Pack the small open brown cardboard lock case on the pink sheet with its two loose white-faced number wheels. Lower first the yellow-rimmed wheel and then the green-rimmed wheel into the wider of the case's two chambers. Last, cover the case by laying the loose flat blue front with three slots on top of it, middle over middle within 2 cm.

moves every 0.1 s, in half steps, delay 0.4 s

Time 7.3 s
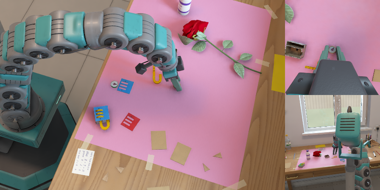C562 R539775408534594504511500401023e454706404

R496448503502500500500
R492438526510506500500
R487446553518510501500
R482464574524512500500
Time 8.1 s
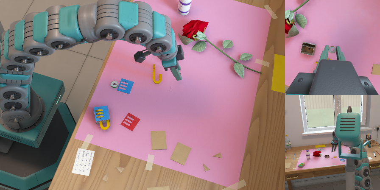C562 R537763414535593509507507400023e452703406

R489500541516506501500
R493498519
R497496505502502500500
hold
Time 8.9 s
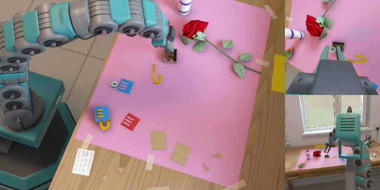C562 R532761437536589529493534406023e447702406

R498522498500504486500
R495526497500504486500
R498526498500504490500
R498524498
R500518498500502498500
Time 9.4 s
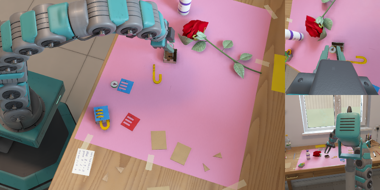C562 R532763437540587529493534406023e445702406

R498516498
R496510499500500500510
R498502498500500500503
hold
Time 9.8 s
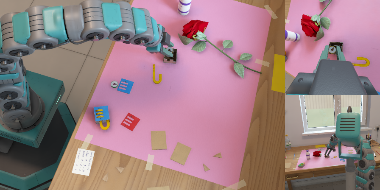C562 R532769437546584528493535406023e440703405

hold
hold
hold
hold
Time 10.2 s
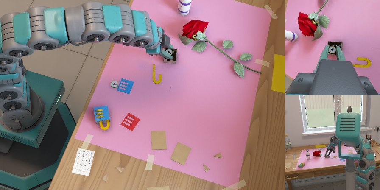C562 R532771437546584527492534406027e440704405

hold
hold
R494474499
R487452494498500500512
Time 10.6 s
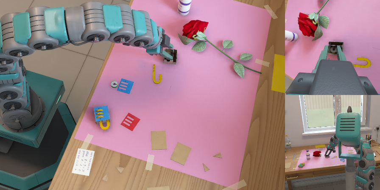C562 R532771437546584527492534406026e441704405

R462456478492500503500
R439470462489500504500
R420484451485500507500
R414498446483500509500
R412502446484500511500
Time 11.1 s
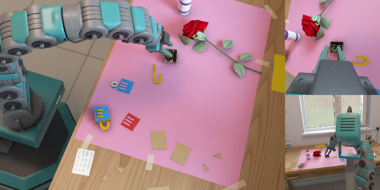C562 R531766436546585526492534406026e439702406

R409504445482502511500
R411504444482502511500
R413502444482500511500
R420504449484500511500
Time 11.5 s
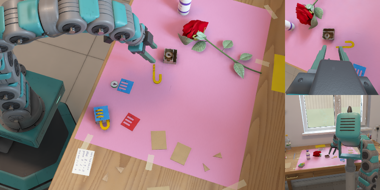C562 R515762427543589518491523403038e425698405

R430502457485502509500e451498496
R445502465489502508500e465500496
R461502472493500505500
R479500483495500505500
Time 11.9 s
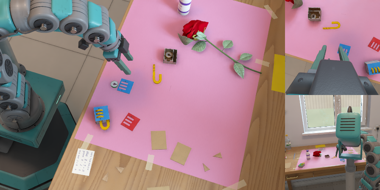C562 R496763415537593505489510401038e410696405

R493500495
hold
R500500498500500500500
hold
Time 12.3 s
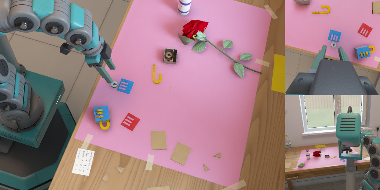C562 R484763407533594498489501401038e400696404

hold
hold
hold
R502500498
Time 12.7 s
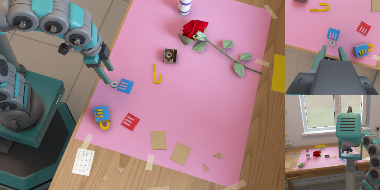C562 R483763407532595496489500401038e400696404

hold
R500500500
hold
R504512497500500500497
R512532498
R516544497
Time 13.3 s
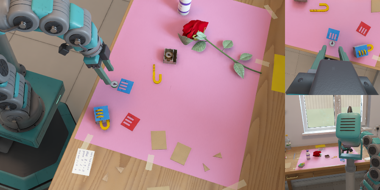C562 R483763407532595496489500401038e400696404

R514542498
R510532498
R510522498
R506514499
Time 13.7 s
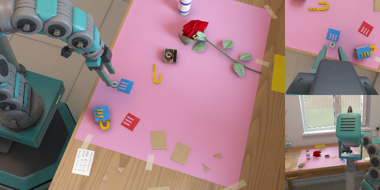C562 R485768407532595496489500401035e402697404

hold
hold
R498502498500500500495
hold
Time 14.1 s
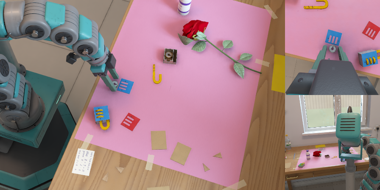C562 R487775406532595496488500401035e405699404

R498502498500500502495
hold
R500502498500500500495
hold
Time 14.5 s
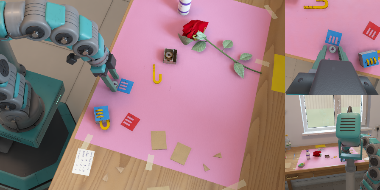C562 R488775406532595496489500401035e405699404

R500502500500500500495
hold
R500502498500500502495
hold
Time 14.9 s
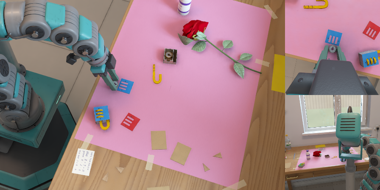C562 R487775406532595496489500401025e405699404

R500502498500500500495
R500502500500500500504
hold
hold
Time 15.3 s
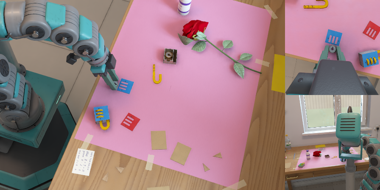C562 R487775406532595496489500401023e405699404

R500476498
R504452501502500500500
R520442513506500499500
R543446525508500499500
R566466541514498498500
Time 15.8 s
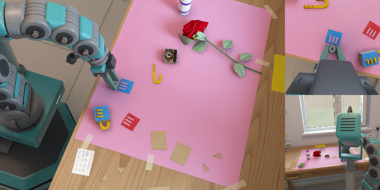C562 R487775406532595496489500401023e405699404

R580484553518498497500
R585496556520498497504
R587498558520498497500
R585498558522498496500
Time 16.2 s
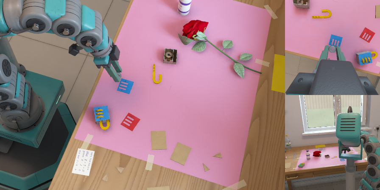C562 R492764409532595500489503401024e409696405

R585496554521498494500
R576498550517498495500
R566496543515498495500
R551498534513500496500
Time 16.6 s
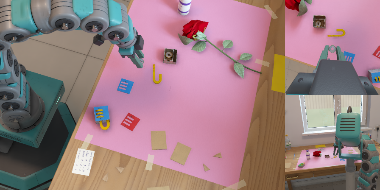C562 R510762422532594513490517402024e427697405

R537498524510500496500
R518496513506500497500
hold
R498498500
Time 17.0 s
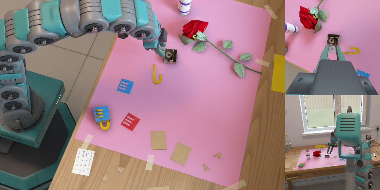C562 R526761433533591525492530405023e443700406

hold
hold
hold
R500514498
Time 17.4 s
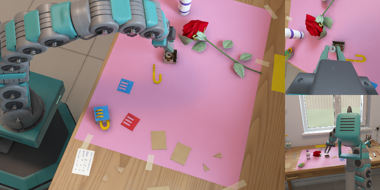C562 R532761437535589530492534406023e447702406

R499530496500502500500
R499530494
R497524496500502500500
R498522498
R498516498
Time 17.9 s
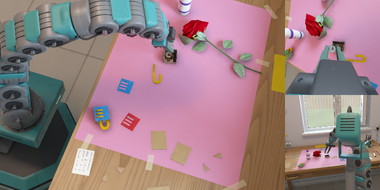C562 R532763437534589530492534406023e447702406

R498508498
R498504498502500500510
R500502498500500500503
hold
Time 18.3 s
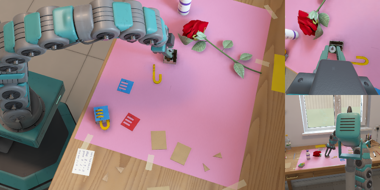C562 R532769436535589529491534406023e447704406

hold
hold
hold
hold
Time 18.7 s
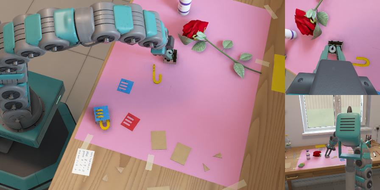C562 R532771436535589529491534406023e448705405

hold
hold
hold
R496496499
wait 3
R496472499500498500500
R493448495500494498533
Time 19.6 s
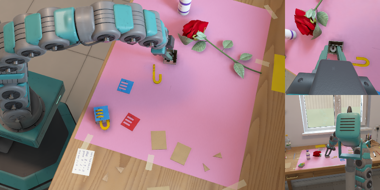C562 R532771436535589529491534406026e447704405

R485452486497484496500
R472474477495474497500
R469486473493468493500
R467494471493466493500
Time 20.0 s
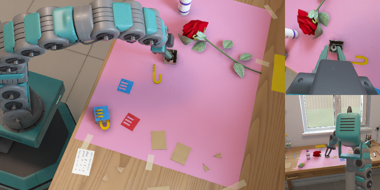C562 R531767436534589529492534406026e447704405

R465500472493466495500
R466502469493466495500
R466500469491466495500
R466500469491466495500
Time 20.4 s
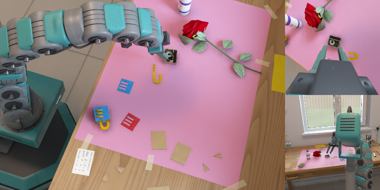C562 R526762431532589532513530405039e444702400

R466500469493466493500
R464498470493466493500
R464498470491466495500
R466500469491464495500
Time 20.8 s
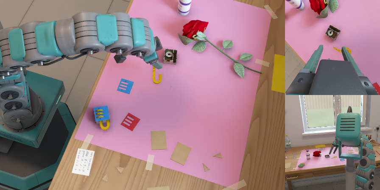C562 R519762425527590535539523411059e440703393

R466500469491464495500
R464500470491466495500e489508473
R466500469493466495500e489508473
R466500469493466495500e488504480
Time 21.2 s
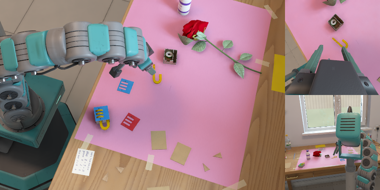C562 R511762418522591536562516423059e436704387

R464502470491466495500e487504482
R467500471491466493500
R469500473493470495500
R472500477493474497500
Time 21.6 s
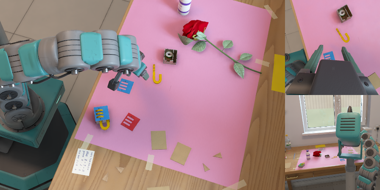C562 R504763411516592536581509442059e433705381

R478500479493478497500
R485500486496484499500
R492500491498492500500
hold
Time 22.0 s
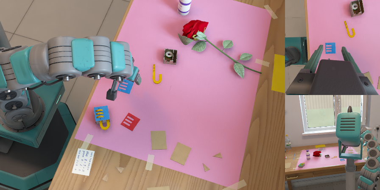C562 R497763405512593535593502462059e430706376

R498498500
hold
hold
hold
